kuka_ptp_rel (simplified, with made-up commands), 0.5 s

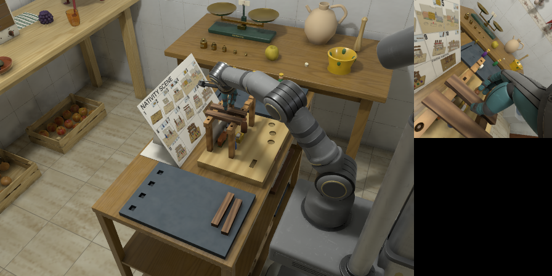R joints -7 33 -38 84 -12 54 73, 504 -254 224, 3 6 -100, 1 -100 -6, 31, tips 13 17 105, 18 61 106, 4 61 105. Torso joints 525. Base. Camera 36 748 1052, 37 -65 -67, -89 -46 -5

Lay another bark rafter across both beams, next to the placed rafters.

PTP_REL {A1 0.20, A2 -0.73, A3 -0.08, A4 -1.53, A5 0.02, A6 1.92, A7 -0.91}
GRIP(31.6)
